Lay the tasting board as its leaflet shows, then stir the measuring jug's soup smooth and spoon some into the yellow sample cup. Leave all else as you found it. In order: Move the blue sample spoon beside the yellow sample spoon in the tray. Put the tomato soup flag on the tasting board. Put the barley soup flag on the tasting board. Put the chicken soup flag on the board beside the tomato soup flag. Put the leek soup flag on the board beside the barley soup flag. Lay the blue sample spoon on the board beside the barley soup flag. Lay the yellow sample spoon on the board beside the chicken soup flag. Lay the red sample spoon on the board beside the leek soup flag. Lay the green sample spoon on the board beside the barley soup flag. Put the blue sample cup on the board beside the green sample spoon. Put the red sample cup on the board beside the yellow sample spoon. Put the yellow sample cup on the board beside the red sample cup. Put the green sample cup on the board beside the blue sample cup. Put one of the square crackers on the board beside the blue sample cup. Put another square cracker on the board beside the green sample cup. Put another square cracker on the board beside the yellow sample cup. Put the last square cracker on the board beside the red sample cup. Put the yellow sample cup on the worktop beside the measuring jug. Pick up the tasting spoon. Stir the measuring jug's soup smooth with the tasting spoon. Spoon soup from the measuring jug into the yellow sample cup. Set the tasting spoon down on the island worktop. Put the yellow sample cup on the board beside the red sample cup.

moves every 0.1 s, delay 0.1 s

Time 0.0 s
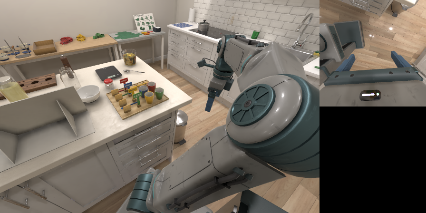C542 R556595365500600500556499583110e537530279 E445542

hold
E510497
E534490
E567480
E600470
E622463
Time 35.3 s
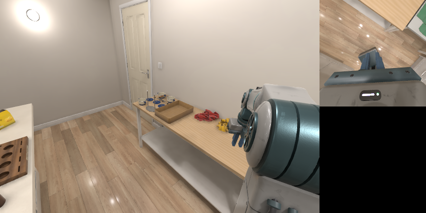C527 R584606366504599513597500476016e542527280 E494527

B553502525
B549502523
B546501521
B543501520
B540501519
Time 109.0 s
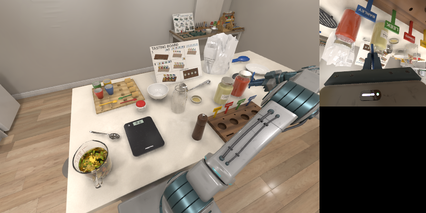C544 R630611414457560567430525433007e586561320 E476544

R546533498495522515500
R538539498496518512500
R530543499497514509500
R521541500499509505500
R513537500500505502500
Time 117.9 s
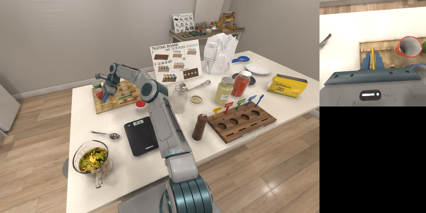C544 R406647417448582476457500590016e493589365 E476544

hold
R501499500
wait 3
R500504500
R500508500
R500512500
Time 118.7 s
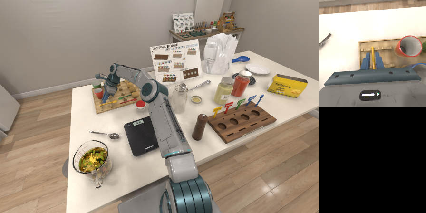C544 R406648417448582476457500590016e494589365 E476544

R500514501499500500500
R500513501
R500510500
R500505499
R500502500500500499484
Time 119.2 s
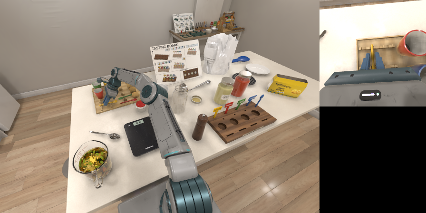C544 R406654417448582475457500590016e493592366 E476544

hold
R500500500500500500500
hold
R500499500
R501495499
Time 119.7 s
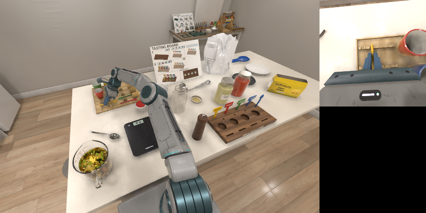C544 R406654417448582475457501590006e493593366 E476544

R503489499
R509481498500501500500
R516475497498502500500
R527471494495506500500
R536471492491512499500
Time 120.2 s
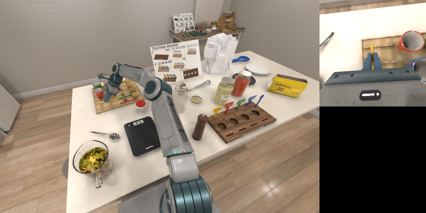C544 R411645416448581475459502591007e497586365 E476544

R543472490487517499500e547467493
R546475490484521499500e549470490
R547477490483524498500
R547478490482525499500
R547480490482525499500
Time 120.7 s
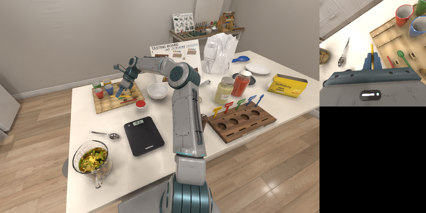C544 R437630411439576476501531595007e526564358 E476544

R547481491482525500500
R546482491482525500500
R546483490482525500500
R546484491482525501500
R546484492482525501500
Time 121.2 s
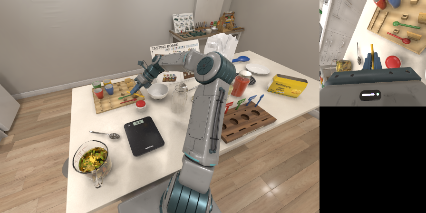C544 R460621406430569483538557573007e542553347 E476544

R546485492482525501500
R545486492482525502500
R545487492482525503500
R546487492483525503500
R545488492483525503500
